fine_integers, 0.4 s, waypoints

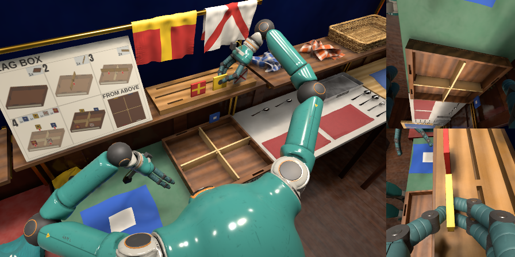R 511 -295 1229, 2 68 -73, 100 -3 0, 2, tips 0 -10 145, 12 9 146, -12 8 146. L 360 76 1024, 15 -49 -86, 98 21 5, 126, tips 0 75 145, 12 -74 147, -12 -74 147. Base. Camera -167 224 1795, 61 -34 -71, -48 -88 2
51084,-29497,122870,-18128,-17585,-7145,177,0,-1030,14460,1152,877,14600,-1152,836,14630,36015,7578,102360,16896,20633,-4102,12610,0,7513,14545,1152,-7403,14656,-1151,-7403,14656,0,0,0

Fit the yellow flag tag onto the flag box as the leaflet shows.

49804,-29419,125869,-18022,-17738,-7294,0,0,1502,12972,1152,-1136,13576,-1151,-1282,13519,36012,7579,102362,16896,20632,-4100,12610,0,7515,14544,1151,-7410,14652,-1151,-7410,14652,-1,-1,-1
